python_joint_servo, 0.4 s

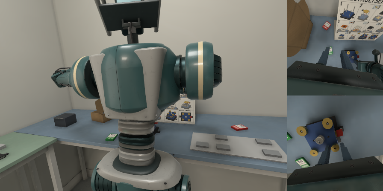R joints 70 4 -87 101 -110 96 98, 332 67 92, 0 0 -100, -4 -100 0, 33. L joints 84 72 -59 129 -95 91 43, 418 268 308, 46 -10 -88, -21 -98 0, 36. Torso joints 489. Base. Camera -458 -214 419, 91 36 -20, 35 -93 -8
right.servo_j([1.216, 0.076, -1.512, 1.770, -1.912, 1.667, 1.705])
right.gripper.move(0.033)
left.servo_j([1.463, 1.254, -1.033, 2.249, -1.660, 1.580, 0.757])
left.gripper.move(0.036)
torso.move(0.489)
base.move(0.000, 0.000, 0.000)

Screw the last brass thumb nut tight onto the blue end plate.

right.servo_j([1.296, 0.079, -1.587, 1.771, -1.845, 1.589, 0.862])
